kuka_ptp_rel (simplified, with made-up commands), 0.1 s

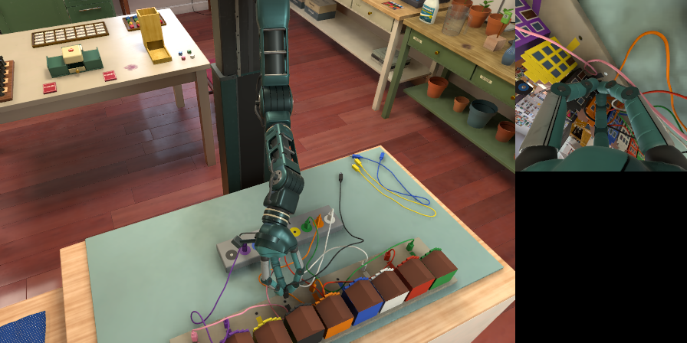R joints 19 28 59 -42 -33 -98, 658 -218 915, 56 -4 -83, -34 90 -27, 3, tips 0 -13 152, 1 1 151, -12 7 152. Torso joints 789. Base. Camera 1028 -444 1708, -66 28 -70, 39 92 0

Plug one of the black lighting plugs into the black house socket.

PTP_REL {A1 -0.14, A2 1.01, A3 -1.34, A4 0.60, A5 -1.02, A6 -1.17}
GRIP(0.0)
